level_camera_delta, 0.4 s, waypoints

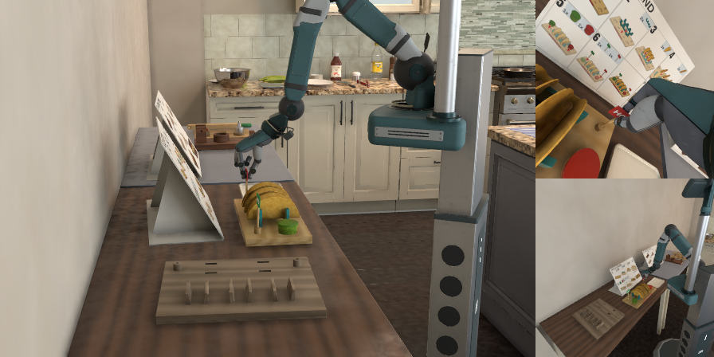R -65 488 1963, -10 99 5, -99 -9 -5, 0, tips 15 39 124, 16 54 126, 7 43 70. Base. Camera 597, 0 25 97, 100 1 0

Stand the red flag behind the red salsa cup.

R500501500500500500512t500491500i498511499m500500502 B500500500
